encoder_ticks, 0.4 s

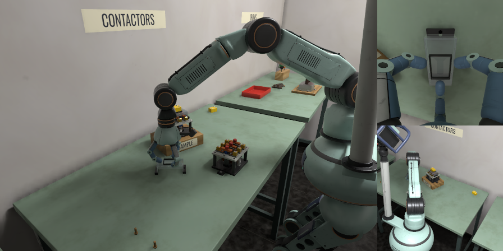R joints -41 50 70 -6 54 -53, 462 409 39, 1 0 -100, -12 99 0, 49, tips 0 -32 133, 29 16 133, -28 16 133. Torso joints 286. Base. Camera -38 963 512, 54 -74 -41, -81 -58 -3
1587,2618,2848,1979,2660,1447,49,0,-32,133,29,16,133,-28,16,133,286,0,0,2048

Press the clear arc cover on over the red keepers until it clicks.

1587,2621,2848,1979,2658,1448,39,0,-27,132,23,13,133,-24,14,132,286,0,0,2048
